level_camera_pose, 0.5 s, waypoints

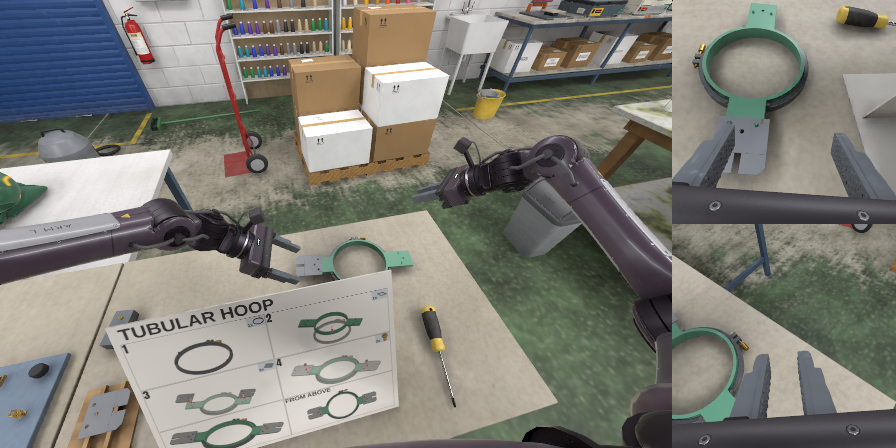R 220 445 521, -62 65 43, 57 0 82, 22. L -100 519 358, 76 65 7, 9 0 -100, 80. Base. Head -7 47. Camera 626, 0 73 68, 100 0 0
R555611380438565543557500582022 L475630340576565507509500400080 B500500500 E500500

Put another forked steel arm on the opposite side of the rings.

R554612381436566539552500585022 L475630339
